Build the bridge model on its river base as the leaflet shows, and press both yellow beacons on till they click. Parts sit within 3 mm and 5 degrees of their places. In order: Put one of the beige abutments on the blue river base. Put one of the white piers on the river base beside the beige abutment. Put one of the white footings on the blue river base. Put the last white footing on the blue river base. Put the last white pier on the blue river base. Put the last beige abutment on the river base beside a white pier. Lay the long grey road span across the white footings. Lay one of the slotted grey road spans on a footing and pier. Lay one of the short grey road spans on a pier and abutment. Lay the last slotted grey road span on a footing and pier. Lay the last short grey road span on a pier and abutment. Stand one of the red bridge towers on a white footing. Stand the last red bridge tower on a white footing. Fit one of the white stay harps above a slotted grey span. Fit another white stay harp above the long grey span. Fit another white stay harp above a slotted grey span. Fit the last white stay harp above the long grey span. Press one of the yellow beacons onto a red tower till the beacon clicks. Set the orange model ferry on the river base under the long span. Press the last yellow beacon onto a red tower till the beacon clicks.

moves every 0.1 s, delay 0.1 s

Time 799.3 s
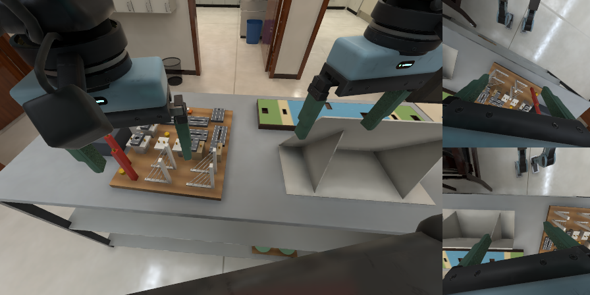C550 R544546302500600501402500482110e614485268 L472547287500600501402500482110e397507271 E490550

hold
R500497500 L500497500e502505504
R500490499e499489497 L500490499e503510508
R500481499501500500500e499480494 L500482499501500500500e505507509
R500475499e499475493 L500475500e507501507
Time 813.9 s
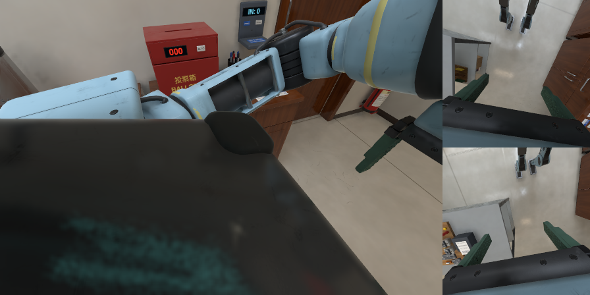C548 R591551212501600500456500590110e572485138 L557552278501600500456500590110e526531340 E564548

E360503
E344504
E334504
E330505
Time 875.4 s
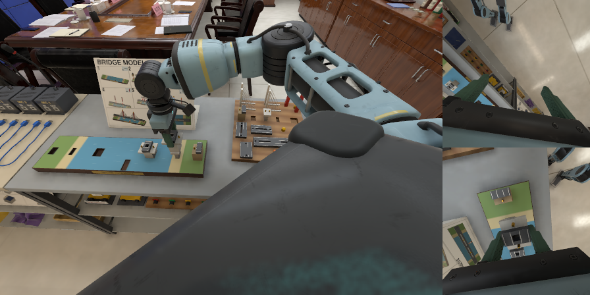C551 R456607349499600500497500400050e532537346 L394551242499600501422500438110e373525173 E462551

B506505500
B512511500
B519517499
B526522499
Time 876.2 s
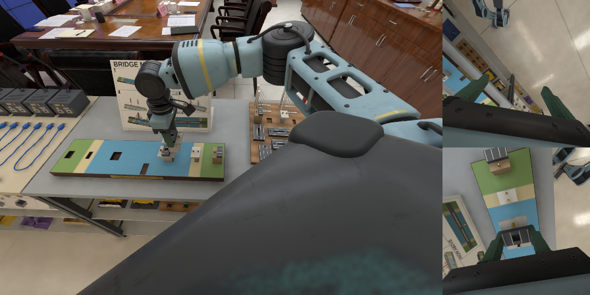C551 R456607349499600500497500400050e534537345 L394551242499600501422500438110e376525172 E462551

B542535499
B541535499
B540534499
B538532499
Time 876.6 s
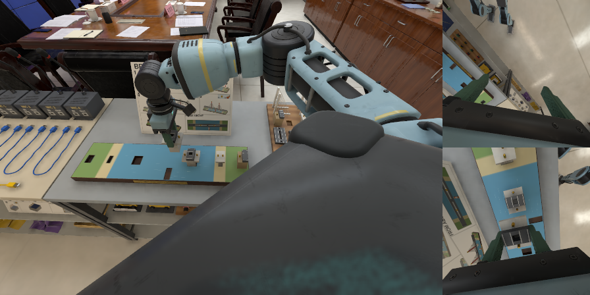C551 R456607349499600500497500400050e535536345 L394551242499600501422500438110e377525172 E462551

B535529499
B531526499
B526522499
B520517499
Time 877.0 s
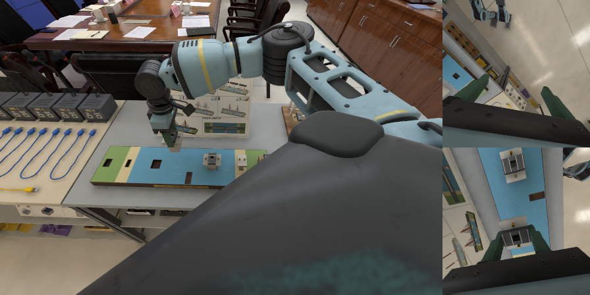C551 R456607349500600500497500400050e534536345 L394551242499600501422500438110e376525173 E462551

B514512500
B508506500
hold
hold
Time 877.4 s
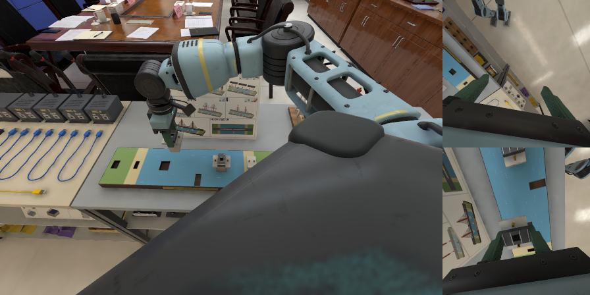C551 R456607349500600500497500400050e532536346 L394551242500600501422500438110e374525173 E462551

hold
hold
R499500500
hold
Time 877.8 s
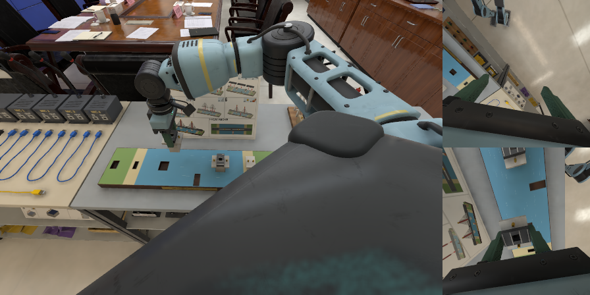C551 R456607349499600500497500400050e532537346 L394551242499600501422500438110e373525173 E462551

hold
hold
R499497500
R498495499
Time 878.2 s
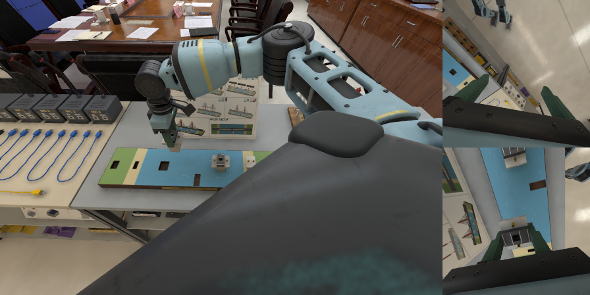C551 R456607349499600500497500400050e532537346 L394551242499600501422500438110e373525173 E462551

R497495498
R494499497
R488509494
R482521490
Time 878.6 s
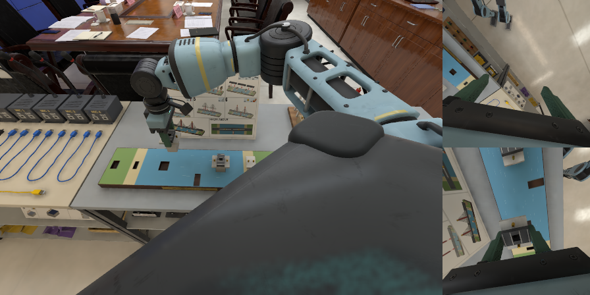C551 R454606348499600500497500400050e530536345 L394551242499600501422500438110e373525173 E462551

R478527488
R479527489
R484522492
R489517495
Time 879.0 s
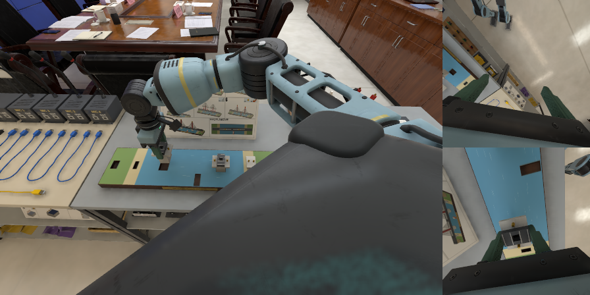C551 R445617343500600499497499400050e521543342 L394551242499600501422500438110e373525173 E462551

R494512497e492504496
R497509498
R497504499
hold
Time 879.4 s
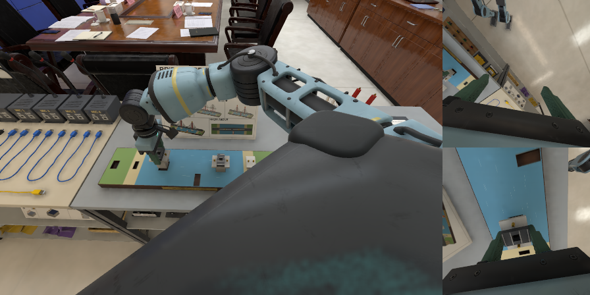C551 R442622342499600500497500400050e517546340 L394551242499600501422500438110e373525173 E462551

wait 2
R501500500
R501502500500500501500
R500504500
R500504500
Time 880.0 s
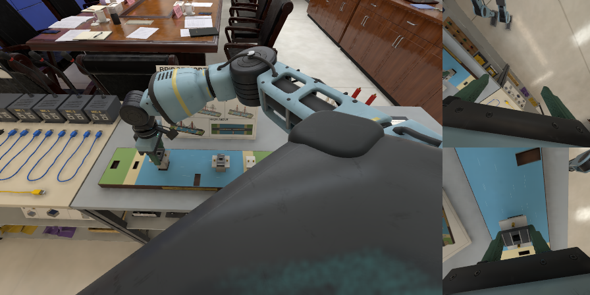C551 R443623342499600500497500400050e517546340 L394551242499600501422500438110e373525173 E462551

R500504499
R500504500
R500504500
R500504500
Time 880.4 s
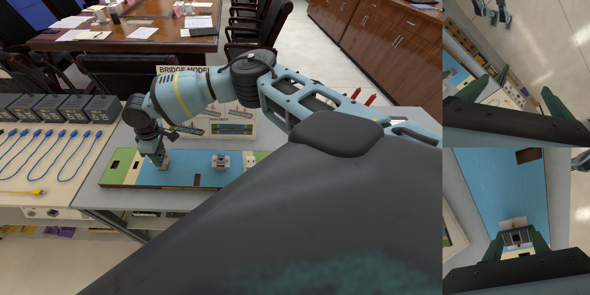C551 R443625342498600500497500400050e517548340 L394551242499600501422500438110e373525173 E462551

R500505500
R500505500
R500504500
R500504500
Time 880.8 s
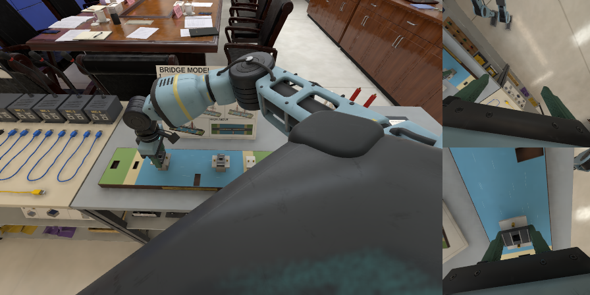C551 R442627342498600500497500400050e516549340 L394551242499600501422500438110e373525173 E462551

R500503500
hold
hold
R500501500500499500514
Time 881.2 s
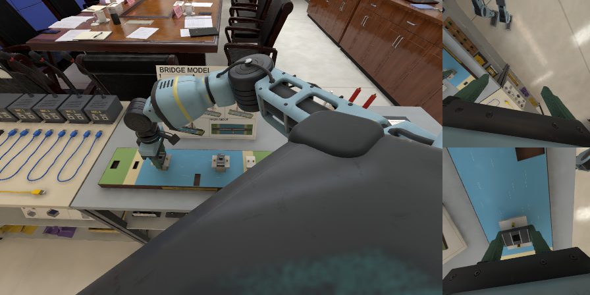C551 R442628342499600500497500400050e516550340 L394551242499600501422500438110e373525173 E462551

hold
hold
hold
R500497500
R501493500
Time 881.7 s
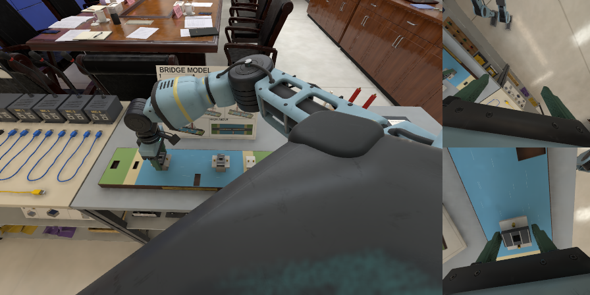C551 R442629342499600500498500400064e516550339 L394551242499600501422500438110e373525173 E462551

R501487500
R501482500
R504476502
R510471503e513480507
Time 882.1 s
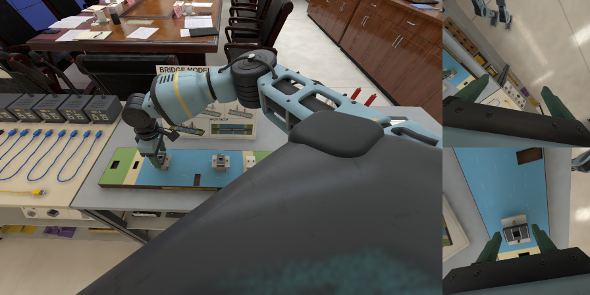C551 R443624342498600500498500400064e517547340 L394551242499600501422500438110e373525173 E462551

R524472507500501500500
R542478513
R555485517
R559491519e558491511
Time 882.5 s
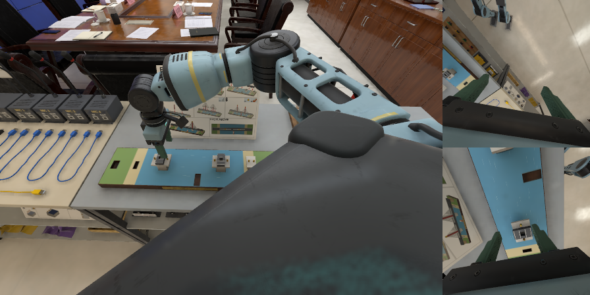C551 R454612345498600500497500400064e530539345 L394551242499600501422500438110e374525173 E462551

R560494519e558492506
R560494518499501499500e558495502
R561495518e558497497
R560496519e557499493
